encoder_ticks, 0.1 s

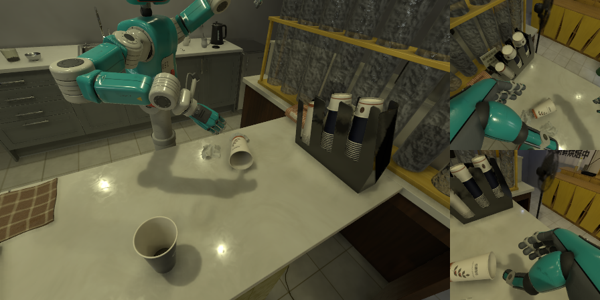R joints 59 86 -58 102 107 -43 41, 359 -257 1268, 11 71 -70, 95 -27 -13, 30, tips 10 11 82, 14 51 83, 3 51 83, -8 51 81, -18 53 72. L joints 125 27 -67 65 104 -98 89, 351 41 1531, -11 -73 -67, -88 -25 41, 63, tips 10 8 81, 14 -69 82, 3 -70 83, -8 -70 80, -19 -69 68. Torso joints 623. Camera 498 -705 1568, -18 74 -65, 96 29 6
2719,3030,1384,3204,3265,1563,2514,30,10,11,82,14,51,83,3,51,83,-8,51,81,-18,53,72,3474,2350,1282,2785,3228,938,3058,63,10,8,81,14,-69,82,3,-70,83,-8,-70,80,-19,-69,68,623

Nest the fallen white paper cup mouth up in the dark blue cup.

2667,2923,1371,3090,3311,1595,2300,29,10,11,82,14,51,83,3,51,83,-8,51,80,-18,53,72,3474,2350,1283,2786,3228,938,3058,63,10,8,81,14,-69,82,3,-70,83,-8,-70,80,-19,-69,68,623
